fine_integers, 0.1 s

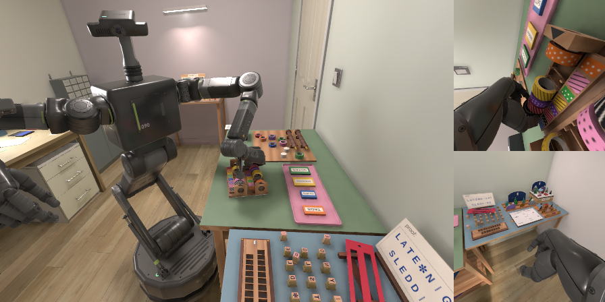R 379 -414 284, 12 45 -88, 97 -26 0, 21, tips 15 21 125, 15 71 125, 6 43 75, -10 40 66, -21 39 60. L 400 265 46, -46 47 -75, -71 -70 0, 24, tips 15 -20 124, 15 -72 125, 6 -45 63, -10 -43 56, -22 -42 51. Base. Camera 847 -411 547, -59 66 -46, 76 64 -6
37900,-41380,28402,-22144,-16975,-5517,2097,1452,2137,12488,1537,7150,12510,633,4317,7464,-980,3992,6634,-2147,3912,5998,39970,26487,4610,-25008,10493,9415,2366,1514,-1981,12423,1473,-7224,12507,624,-4471,6272,-981,-4255,5598,-2215,-4209,5066,0,0,0

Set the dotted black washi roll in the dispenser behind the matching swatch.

37919,-41390,28387,-22148,-16982,-5520,2068,1438,2150,12488,1553,7115,12524,630,4318,7474,-982,3995,6645,-2123,3911,6023,40110,26334,4331,-23926,10045,11046,856,1603,-3515,12114,1675,-5676,12138,624,-4474,6264,-990,-4271,5589,-2183,-4213,5054,-9,-8,-1
